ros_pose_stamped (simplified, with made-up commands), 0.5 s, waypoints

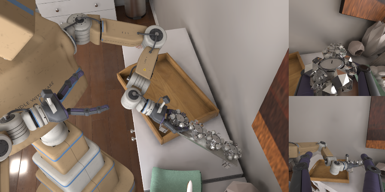R 300 67 460, 30 95 -7, 94 -31 -14, 126, tips 0 -74 146, 0 74 147. L 523 276 186, 87 28 -40, 39 -89 24, 16, tips 0 12 142, 0 -21 142. Camera 763 -240 1079, -40 48 -78, 80 59 -5
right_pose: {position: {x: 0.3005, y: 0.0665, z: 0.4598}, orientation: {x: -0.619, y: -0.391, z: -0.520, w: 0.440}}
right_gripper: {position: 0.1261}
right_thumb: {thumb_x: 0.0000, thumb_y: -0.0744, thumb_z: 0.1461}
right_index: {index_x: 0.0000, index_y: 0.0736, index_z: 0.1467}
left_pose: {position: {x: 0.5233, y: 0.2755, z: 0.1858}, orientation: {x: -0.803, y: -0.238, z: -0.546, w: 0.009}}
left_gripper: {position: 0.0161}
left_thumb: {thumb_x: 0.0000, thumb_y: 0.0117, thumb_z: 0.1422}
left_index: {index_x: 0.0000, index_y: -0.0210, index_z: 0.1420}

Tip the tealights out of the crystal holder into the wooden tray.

right_pose: {position: {x: 0.2996, y: 0.0664, z: 0.4598}, orientation: {x: -0.619, y: -0.391, z: -0.521, w: 0.440}}
left_pose: {position: {x: 0.5176, y: 0.3339, z: 0.1958}, orientation: {x: -0.801, y: -0.224, z: -0.536, w: -0.144}}
left_gripper: {position: 0.0008}
left_thumb: {thumb_x: 0.0000, thumb_y: -0.0107, thumb_z: 0.1305}
left_index: {index_x: 0.0000, index_y: 0.0066, index_z: 0.1319}
